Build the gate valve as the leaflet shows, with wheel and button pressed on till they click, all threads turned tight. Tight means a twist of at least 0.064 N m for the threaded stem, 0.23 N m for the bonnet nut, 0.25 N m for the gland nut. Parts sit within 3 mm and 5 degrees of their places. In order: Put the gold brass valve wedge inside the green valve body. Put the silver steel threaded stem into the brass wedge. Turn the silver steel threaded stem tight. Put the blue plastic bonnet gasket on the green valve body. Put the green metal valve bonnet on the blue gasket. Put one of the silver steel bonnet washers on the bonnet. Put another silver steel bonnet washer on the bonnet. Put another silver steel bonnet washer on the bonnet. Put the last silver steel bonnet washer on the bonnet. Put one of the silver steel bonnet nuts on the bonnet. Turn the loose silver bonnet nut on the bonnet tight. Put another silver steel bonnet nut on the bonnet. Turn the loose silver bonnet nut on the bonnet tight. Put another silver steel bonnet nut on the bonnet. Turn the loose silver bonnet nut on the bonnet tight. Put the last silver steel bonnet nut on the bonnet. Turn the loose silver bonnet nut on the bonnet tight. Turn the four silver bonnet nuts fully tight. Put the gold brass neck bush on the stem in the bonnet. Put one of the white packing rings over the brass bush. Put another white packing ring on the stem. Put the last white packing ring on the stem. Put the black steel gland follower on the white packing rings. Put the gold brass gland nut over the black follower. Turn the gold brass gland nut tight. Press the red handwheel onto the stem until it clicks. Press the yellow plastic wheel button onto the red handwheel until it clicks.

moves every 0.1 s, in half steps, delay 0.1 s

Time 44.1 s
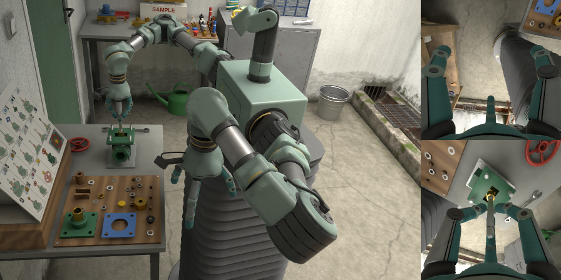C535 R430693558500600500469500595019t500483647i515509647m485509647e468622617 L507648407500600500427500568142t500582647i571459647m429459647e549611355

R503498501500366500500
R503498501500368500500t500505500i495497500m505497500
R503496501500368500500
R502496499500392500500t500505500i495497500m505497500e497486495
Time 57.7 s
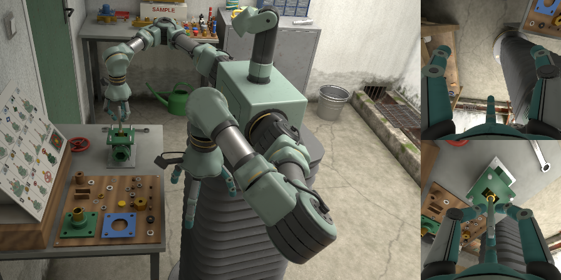C535 R430694559500600501585500552019t500483646i515509647m485508646e468625617 L508648407500600500427500568142t500582647i571459647m429459647e549612355

R502498499500366500500
R503498501500366500500
R502498499500366500500
R503498501500368500500
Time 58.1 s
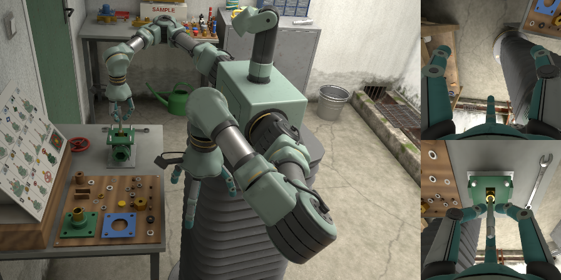C535 R430694559500600501520500598019t500483646i515509647m485508646e468623617 L508648407500600500427500568142t500582647i571459647m429459647e549611355

R503496501500368500500
R503496501500368500500e498484497
R503496501500368500500
R502498499500368500500t500504500i496497500m503499500
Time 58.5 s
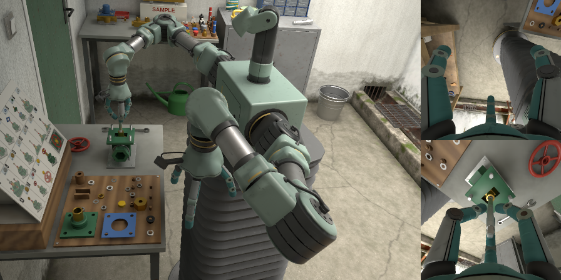C535 R430694559500600500442500581019t500483646i515509647m485508646e468621617 L508648407500600500427500568142t500582647i571459647m429459647e549611355

R502498499500366500500m504498500
R502498499500374500500t500504500i496497500
R501496502500412500500t500504500i495497500m504498500
R503498501500464500500t500504500i495497500m504498500
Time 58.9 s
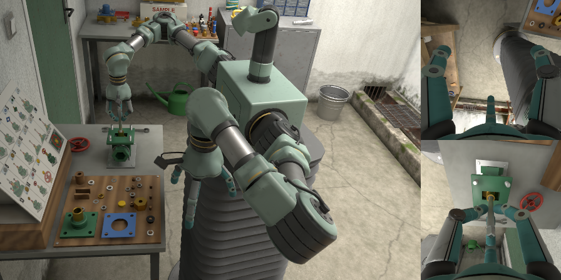C535 R430694558500600500403500524012t500486646i512507647m488507646e468620616 L508648407500600500427500568142t500582647i571459647m429459647e549611355

R503498501500534500500t500499500i499500499m502499500
R503498501500588500500t500508496i489493493m511494494e496502498
R501500502500622500500t500516490i479488484m520488485
R501498502500632500500t500523486i471484477m527484478
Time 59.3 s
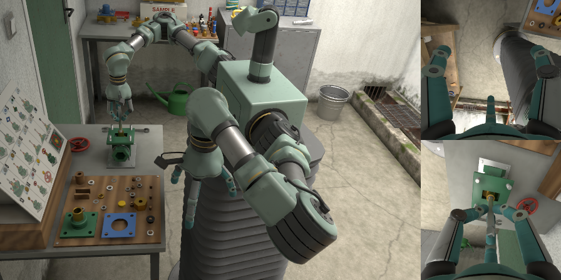C535 R430694558500600500407500538008t500487646i510505647m490506646e468620616 L508648407500600500427500568142t500582647i571459647m429459647e549611355

R503498501500634500500m525484479
R504496500500636500500i472486478m524484480
R502496499500636500500
R502496499500634500500m523483480e497504499
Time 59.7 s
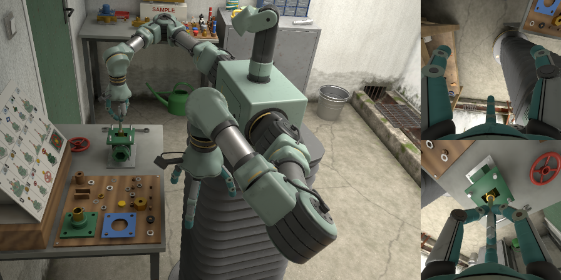C535 R430694559500600500465500594005t500489646i510504646m492507645e468623617 L507648407500600500427500568142t500582647i571459647m429459647e549611355

R502496499500634500500
R503496501501634502500
R503496501501634502500
R503496501500634500500
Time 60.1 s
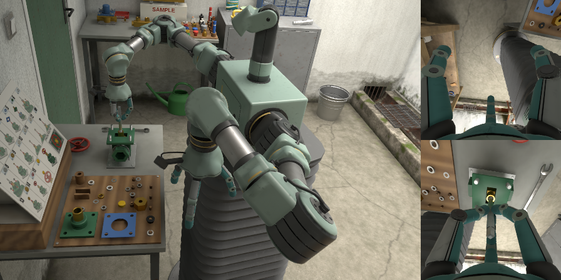C535 R430694559500600500546500589005t500489646i509504646m492507645e468624617 L507648407500600500427500568142t500582647i571459647m429459647e549611355

R502496499500636500500
R502496499500636500500i472487479m523482480
R503496501500636500500e495508496
R503496501500626500500
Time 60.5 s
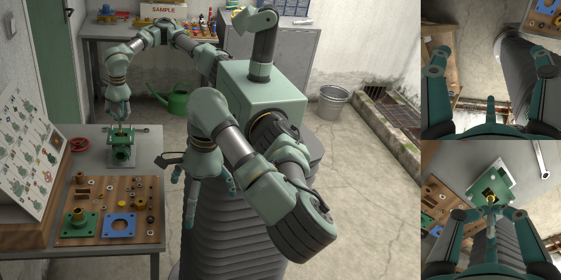C535 R430694558500600500597500526005t500489646i509504646m492506645e468627617 L507648407500600500427500568142t500582647i571459647m429459647e549611355

R503496501500588500500
R502496499501544502500i472488479m522481480
hold
hold
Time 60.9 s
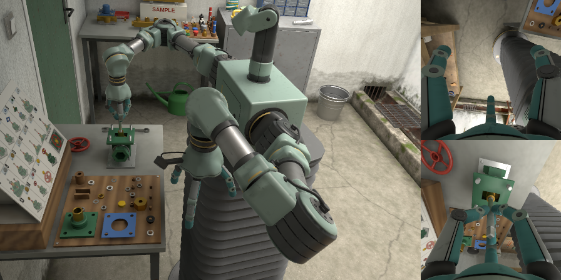C535 R430694559500600500597500478005t500489646i509504646m491506645e468627617 L507648407500600500427500568142t500582647i571459647m429459647e549611355

hold
R503496501500516500500
R503496501500532500500
R503496501500544500500
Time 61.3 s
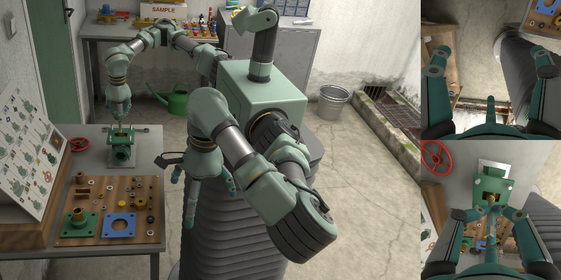C535 R430694559500600500596500472005t500489646i509504646m491506645e468627617 L507648407500600500427500568142t500582647i571459647m429459647e549611355

R502496499500546500500
R502496499500548500500
R503496501500548500500
R503496501500546500500i472488479m522480480
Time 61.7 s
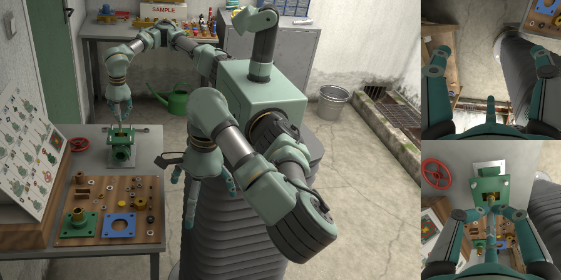C535 R430694558500600500584500446005t500489646i509504646m491506645e468628617 L507648407500600500427500568142t500582647i571459647m429459647e549611355

R503496501500546500500e500494500
R502496499500546500500
R502496499500546500500
R502496499500546500500
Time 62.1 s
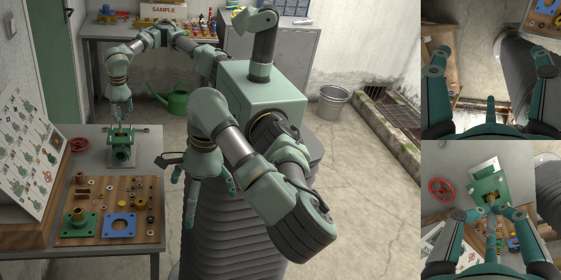C535 R430694559501600500568500426005t500489646i509504646m491506645e468628617 L508648407500600500427500568142t500582647i571459647m429459647e549611355

R503496501500546500500
R503496501500548500500
R503496501500546500500
R503496501501536502500t501521487i471490479m521479480
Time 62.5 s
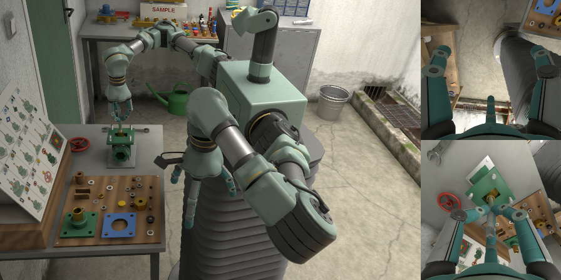C535 R430694558501600500541500409005t500489646i509504646m492506645e468629617 L507648407500600500427500568142t500582647i571459647m429459647e549611355

R503496501501526502500
R503496501500518500500
R503498501500496500500
hold
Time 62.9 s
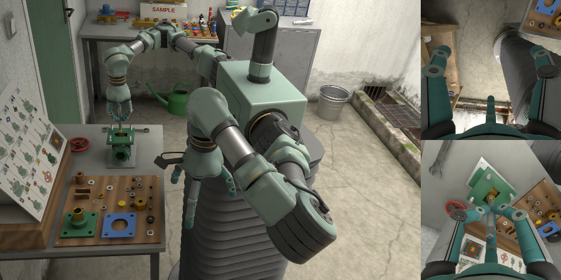C535 R430694558501600500526500403005t500489646i509504646m492506645e468629617 L507648407500600500427500568142t500582647i571459647m429459647e549611355

hold
Rt501521487m520478480
hold
Rt501516491i478491486m518486486
Rt500506497i492497496m506494496
Rt500499500i501500500m499500500
Rt500498500i501501500m498501500
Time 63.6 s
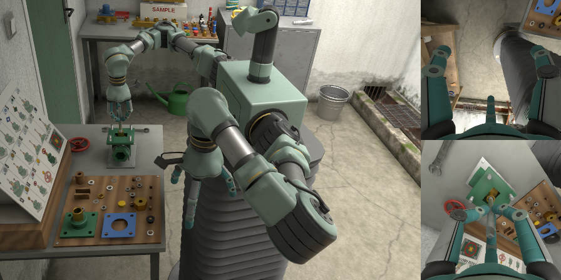C535 R430694559500600500531500405007t500488646i510504646m491507646e468629617 L508648407500600500427500568142t500582647i571459647m429459647e549611355

Rt500497500i502502500m497501500
Rt500496500i503502500m497501500
Rt500494500i506505500m494502500
hold
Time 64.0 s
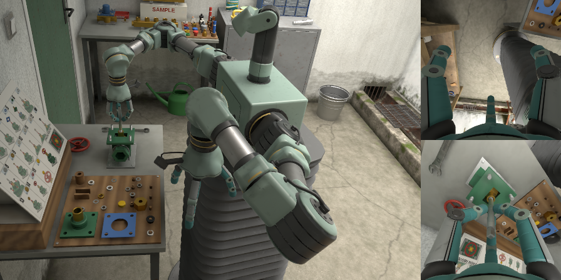C535 R430694559500600500531500405014t500484646i513506646m488508646e468629617 L508648407500600500427500568142t500582647i571459647m429459647e549611355

hold
Rm498501501
R502496499500494500500t500495501i504503500m495502501
R502496499500456500500t500487501i511507500m488506501
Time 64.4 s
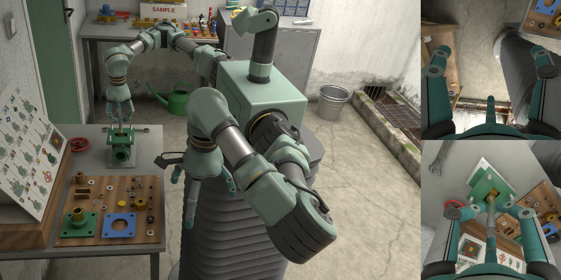C535 R430694559500600500531500405025t500479646i518510647m483510646e468629617 L508648407500600500427500568142t500582647i571459647m429459647e549611355

R502496499500414500500t500479500i518510500m481510500
R503498501500384500500t500475500i523513500m477513500
R503498501500374500500t500473500i525514500m475515500
R503498501497370499500t500473500i525515500m475515500
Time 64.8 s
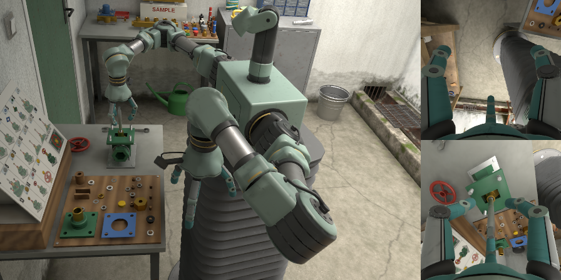C535 R430694558500600501574500432068t500457647i536521647m464520647e468629617 L507648407500600500427500568142t500582647i571459647m429459647e549611355

R503492501499378498500t500475500i523513500m477513500e499482498
R503462501500416500500m485509499
R502426499500458500500
R503394494500484500500
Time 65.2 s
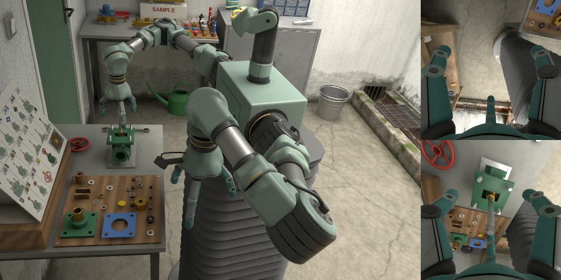C535 R430691559500600500600500491125t500429647i561535647m439535647e468626617 L507648407500600500427500568142t500582647i571459647m429459647e549612355

R505390484500490500500
R511428455500480500500
R515480425500468500500
R517522403500458500500
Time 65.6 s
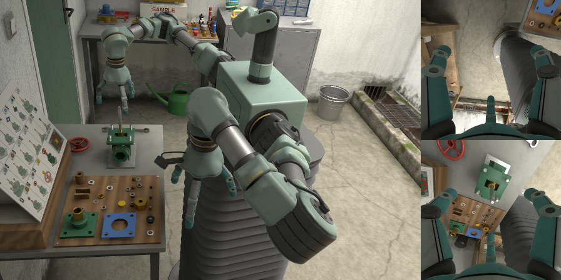C535 R431675554500600500600500501128t500428647i562536647m438536647e468619616 L508648407500600500427500568142t500582647i571459647m429459647e549612355

R517538396500456500500
R517540396500456500500
R520540397500456500500
R521542399497454499500e439508417
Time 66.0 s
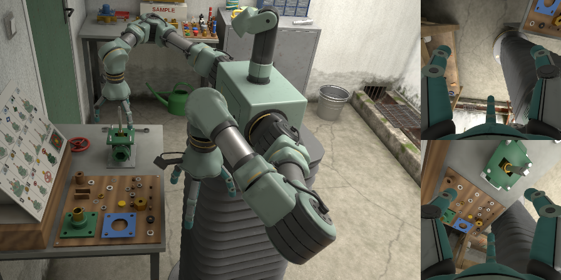C535 R434683533500600501595499531128t500428647i562536647m438536647e453619600 L507648406500600500427500568142t500582647i571459647m429459647e549612355

R519542400497454499500e443508411
R519542400497456499500
R519542400498456501500
R519542400498456501500
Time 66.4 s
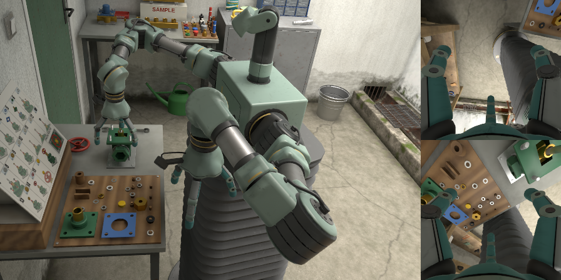C535 R437691515501600500582499557128t500428647i562536647m438536647e444621584 L508648406500600500427500568142t500582647i571459647m429459647e549612355

R519540400498454501500
R519540400498456501500
R517540401498456501500
R517542401500456500500
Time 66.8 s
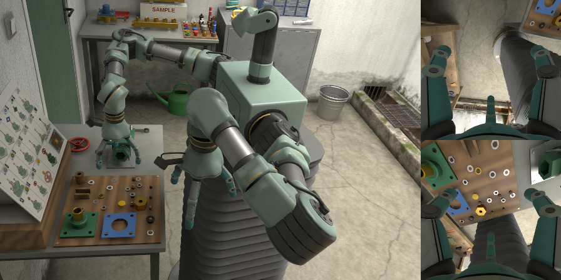C535 R440698499501600500566499575128t500428647i562536647m438536647e438623570 L508648406500600500427500568142t500582647i571459647m429459647e549612355

R517542401500454500500
R520542401498454501500
R518540402498456501500
R518540402498456501500
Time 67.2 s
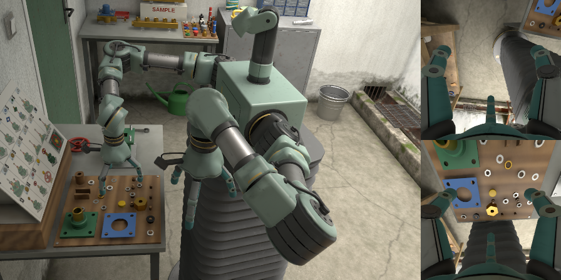C535 R444707478501600501539499592128t500428647i562536647m438536647e435629545 L508648406500600500427500568142t500582647i571459647m429459647e549612355

R517540401498456501500
R518540402498456501500
R518540405498456501500
R515540413498456501500
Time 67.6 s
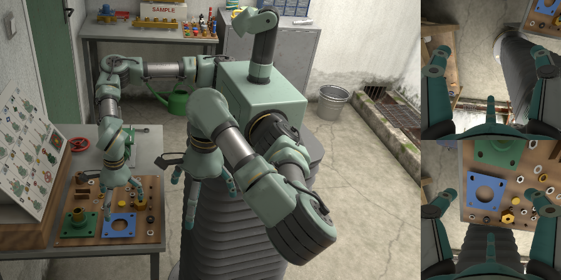C535 R447714460500600501512499599128t500428647i562536647m438536647e437634526 L508648406500600500427500568142t500582647i571459647m429459647e549611355

R513542426498456501500
R511544450498466501500
R508544473500480500500
R503530489500492500500
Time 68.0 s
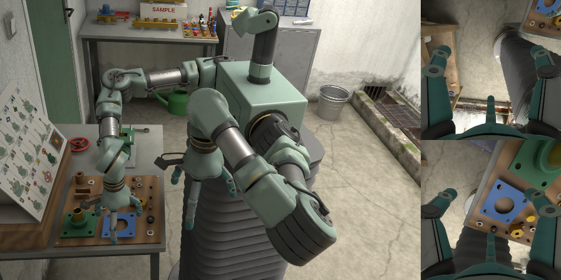C535 R448723449500600501490499600128t500428647i562536647m438536647e441639515 L508648406500600500427500568142t500582647i571459647m429459647e549611355

R502514499
hold
R502498503498500501500
hold
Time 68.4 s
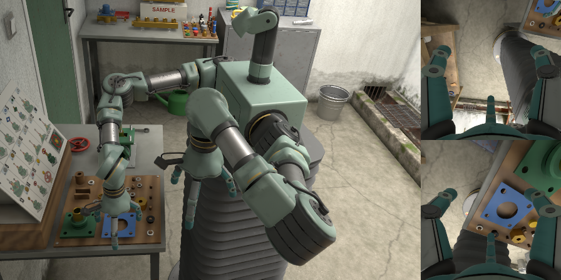C535 R448725448500600501489499599128t500428647i562536647m438536647e442641514 L508648406500600500427500568142t500582647i571459647m429459647e549611355

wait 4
R500496504
hold
hold
R502498503
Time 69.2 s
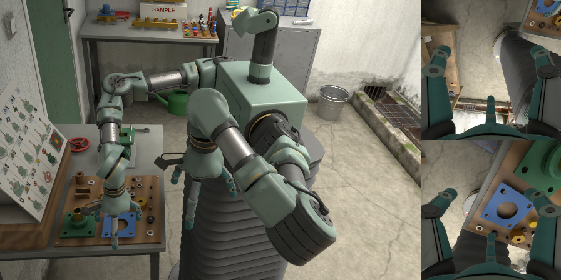C535 R448725449500600500489500599128t500428647i562536647m438536647e441641514 L508648406500600500427500568142t500582647i571459647m429459647e549611355

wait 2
R502528503
R501556506500498500500
R501560506
R502540503
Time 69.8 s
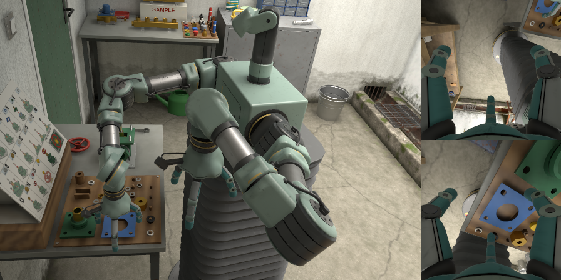C535 R448729449500600500489500599128t500428647i562536647m438536647e442644514 L508648406500600500427500568142t500582647i571459647m429459647e549611355

hold
hold
hold
R502498503t500505499i497499499m504498500
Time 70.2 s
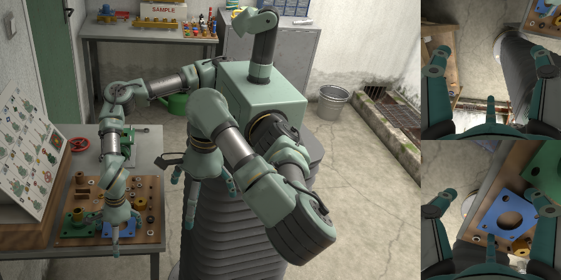C535 R449735449500600500488500599128t500428647i562536647m438536647e442647513 L508648406500600500427500568142t500582647i571459647m429459647e549611355

Ri491495499m504497500
Rt500505500m504497500
Rt500503500i499500500m505497500
Rm501500500
Rt500502500i502502501
